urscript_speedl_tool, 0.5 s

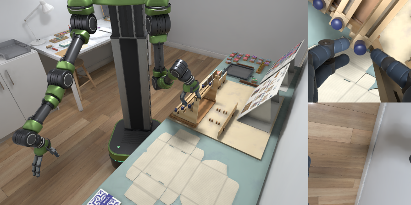R -596 923 668, -5 98 -18, -32 -19 -93, 126, tips 0 -75 146, 12 74 147, -12 74 147. L 187 740 937, 1 100 0, 99 -1 -10, 27, tips 0 23 145, 12 -21 147, -12 -20 146. Base. Camera 914, -2 61 79, 100 3 0

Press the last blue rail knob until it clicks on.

speedl(in_tool([0.000, 0.000, 0.000, 0.00, 0.00, 0.00]), a=5) # right
rq_move(0) # right
set_thumb([0.000, 0.000, 0.000]) # right
set_index([0.000, 0.000, 0.000]) # right
set_middle([0.000, 0.000, 0.000]) # right
speedl(in_tool([0.002, -0.026, 0.017, 0.00, 0.00, 0.00]), a=5) # left
rq_move(201) # left
set_thumb([0.000, 0.000, 0.000]) # left
set_index([0.000, 0.000, 0.000]) # left
set_middle([0.000, 0.000, 0.000]) # left
set_base([0.000, 0.000, 0.000])
